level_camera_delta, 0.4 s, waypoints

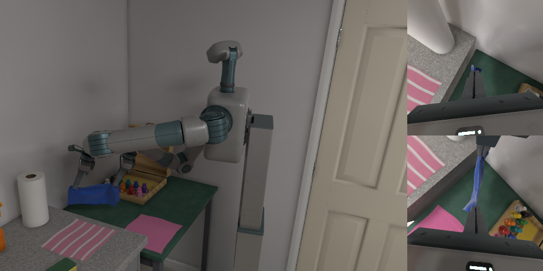R -400 856 1593, -39 92 4, -23 -14 96, 2. L -586 856 1544, -39 92 4, -24 -14 96, 2. Base. Camera 1073, 2 34 94, 100 -6 0

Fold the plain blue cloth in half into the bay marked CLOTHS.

R501500500500500500501 L500500500500500500501
